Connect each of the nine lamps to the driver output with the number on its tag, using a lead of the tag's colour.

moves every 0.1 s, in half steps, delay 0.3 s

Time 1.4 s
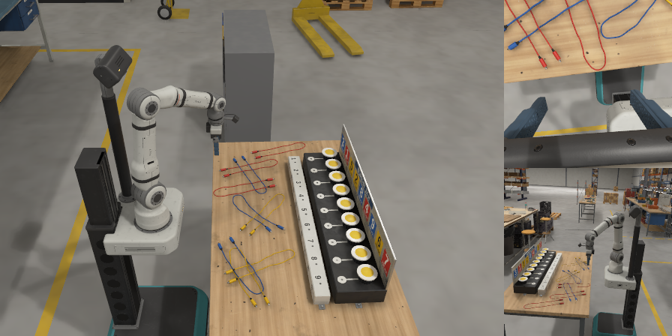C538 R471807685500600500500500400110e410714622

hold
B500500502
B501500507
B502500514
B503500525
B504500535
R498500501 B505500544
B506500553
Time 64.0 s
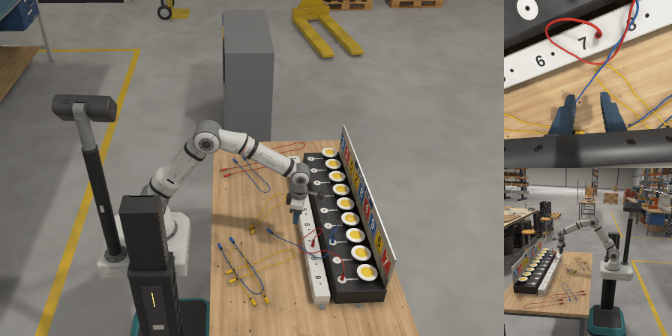C538 R552832591491600503468500405032e472735596

R447562543531546544500
R454566538532542538500
R463568534529536531500
R474564525520526520500
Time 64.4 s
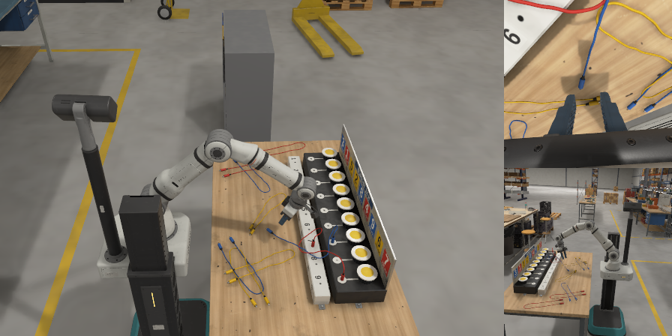C538 R541841600466591524442500419032e479741594

R485554517513516510500
R493532508
R497510502501502502500
hold
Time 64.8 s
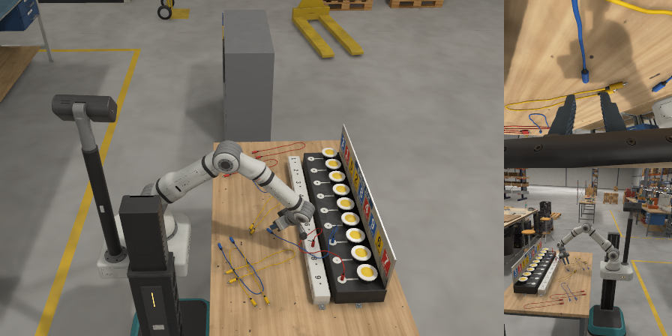C538 R534856606458576549424500435032e488751588

hold
R495518509
R487538520
R486544524500502500500
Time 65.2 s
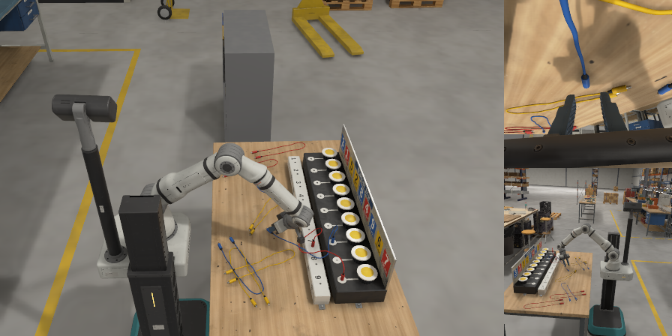C538 R534857606457575550424500435032e488752588

R487538520
R488530514
R491522512
R496512505
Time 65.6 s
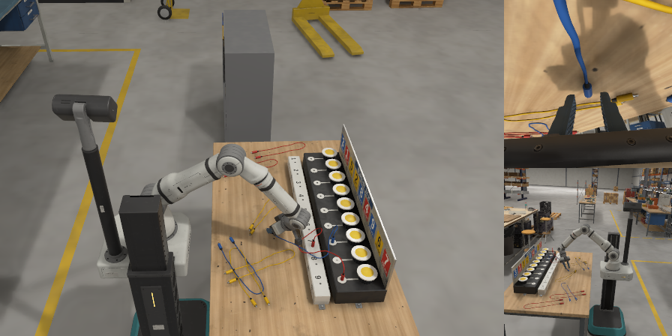C538 R531865610458575550423500436032e490754589

R498504501
hold
R500500500500500500468
hold
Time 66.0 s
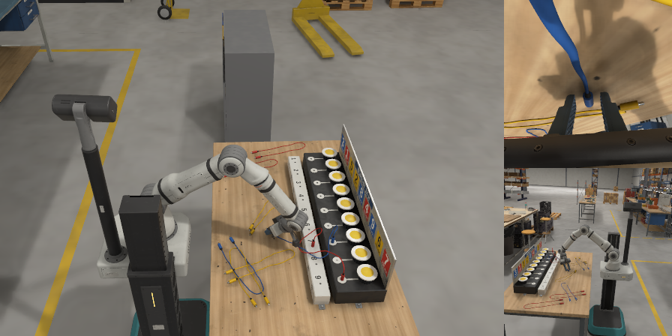C538 R530868612458575550423500436032e491755590

hold
hold
hold
hold
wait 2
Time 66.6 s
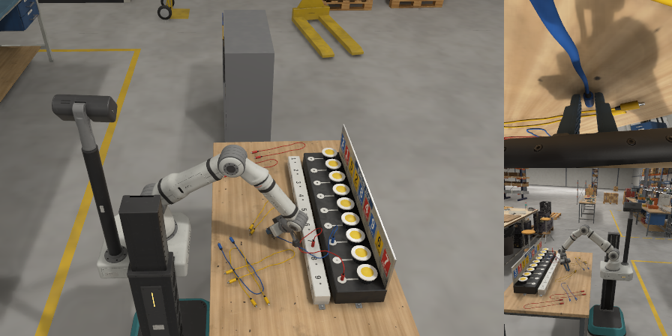C538 R530868612458575551423500436012e491755590

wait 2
R502470493499500498500
R506438485496496495500
R513416465485488487500
R521414446474480477500
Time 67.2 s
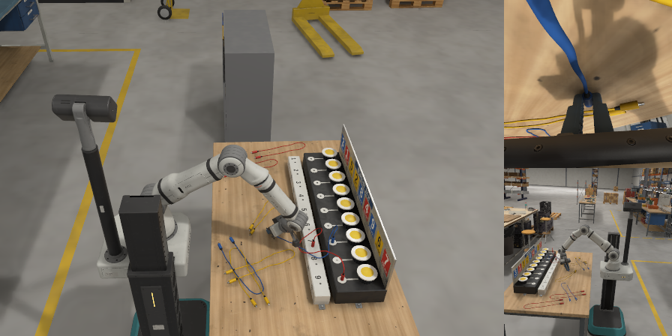C538 R530868612458575550423500436012e491755590

R534416423466472466500
R540422408464468460500
R546432399463466455500
R549444394465466454500
